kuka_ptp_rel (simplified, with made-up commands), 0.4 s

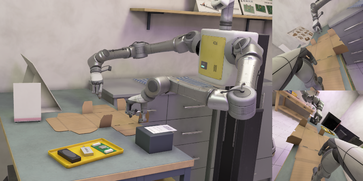R joints 48 63 -49 90 112 -60 -53, 643 -295 60, -2 13 -99, 23 97 12, 27, tips 15 21 122, 16 81 124, 6 47 81, -11 43 71. L joints 40 53 -49 118 67 -52 1, 586 122 59, 2 -13 -99, -47 88 -12, 28, tips 15 -20 122, 17 -81 123, 7 -47 80, -11 -43 71. Torso joints 741. Base. Camera 1139 1469 522, -37 -90 -22, -93 36 6

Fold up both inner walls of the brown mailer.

R: PTP_REL {A1 -1.08, A2 -3.20, A3 0.48, A4 -7.74, A5 0.05, A6 -1.32, A7 -5.41}
R: GRIP(27.3)
L: PTP_REL {A1 -2.26, A2 0.25, A3 -0.51, A4 -4.23, A5 1.38, A6 3.08, A7 -4.72}
